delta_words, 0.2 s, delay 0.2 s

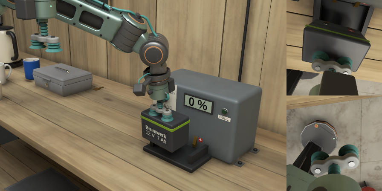R -189 141 628, 0 100 0, 82 0 -58, 40. L 52 363 811, 12 98 13, 69 1 -73, 0. Camera 510, 0 35 94, 100 -1 0

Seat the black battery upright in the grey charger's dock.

R left 3 up 1 near 1 tipaway 0 L right 6 up 9 near 6 ccw 5 tipright 2
